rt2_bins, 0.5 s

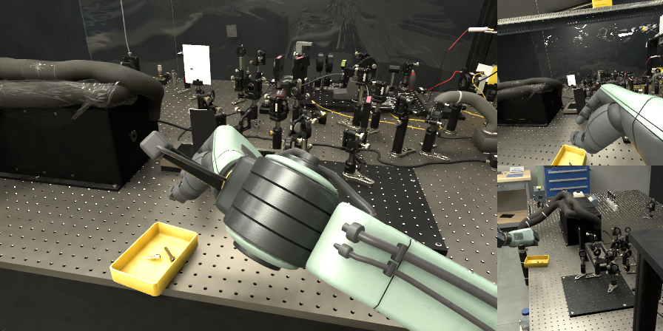R 330 541 177, 29 70 -65, 95 -16 26, 7, tips 19 37 149, 21 75 150, 8 52 89, -13 49 79. Camera -72 367 438, 86 17 -48, 20 -98 0

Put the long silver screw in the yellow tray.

1 128 128 128 128 128 128 239 128 128 128 128 128 128 128 128 128 128 128 128
